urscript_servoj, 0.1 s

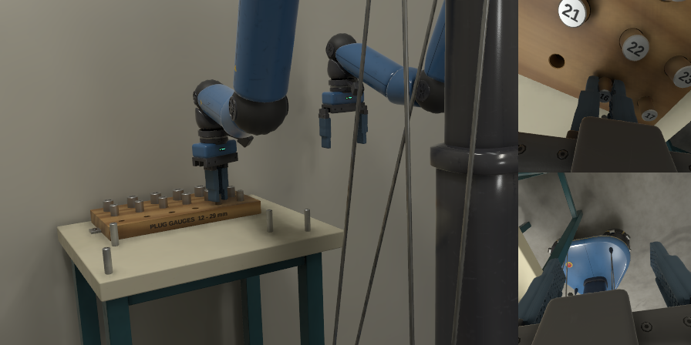R joints -4 17 96 0 -113 4, 526 -182 140, 0 0 -100, 0 -100 0, 94. L joints -7 16 81 0 -97 26, 531 159 52, 0 0 -100, 33 -94 0, 15. Torso joints 807. Base. Camera -715 649 358, 89 -42 -19, -44 -90 -5
servoj([-0.0745, 0.2914, 1.6773, -0.0001, -1.9687, 0.0745]) # right
rq_move(0) # right
servoj([-0.1223, 0.2758, 1.4189, 0.0045, -1.6950, 0.4608]) # left
rq_move(215) # left
set_torso([0.807])
set_base([0.000, 0.000, 0.0000])

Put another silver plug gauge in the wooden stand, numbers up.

servoj([-0.0748, 0.2925, 1.6750, -0.0002, -1.9680, 0.0747]) # right
servoj([-0.1217, 0.2768, 1.4066, 0.0046, -1.6832, 0.4599]) # left
rq_move(182) # left
set_base([0.000, 0.000, 0.0001])
